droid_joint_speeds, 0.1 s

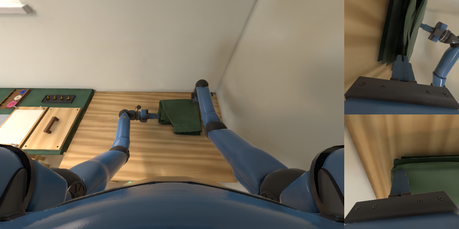R joints -3 39 54 0 -81 -92, 699 -178 889, 21 2 -98, -97 -8 -21, 0. L joints 13 21 57 -109 90 -14, 563 108 887, 14 -94 -31, 4 -31 95, 3. Torso joints 726. Base. Head 0 57. Camera 99 0 1639, 54 0 -84, 0 -100 0

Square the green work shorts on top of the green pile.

[0.00, 0.00, 0.01, 0.00, 0.00, 0.00, 1.00, -0.01, -0.11, 0.17, 0.02, -0.03, 0.09, 0.98, 0.000, 0.000, 0.000, 0.00, 0.00, 0.00]
